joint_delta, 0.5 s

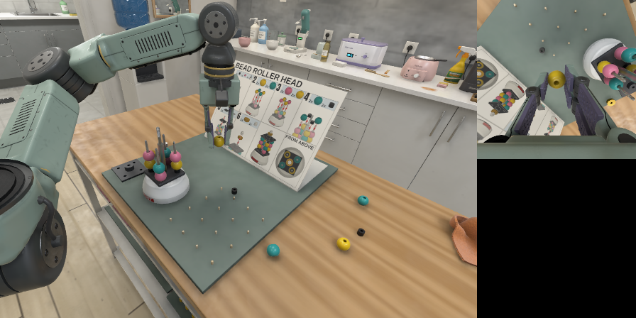R joints -54 109 64 107 63 107 76, 640 -31 179, 0 -1 -100, -67 74 -1, 26. Torso joints 602. Base. Camera 241 -349 470, 69 44 -57, 57 -82 6

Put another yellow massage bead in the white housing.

R340536421498429555760492 B500500500
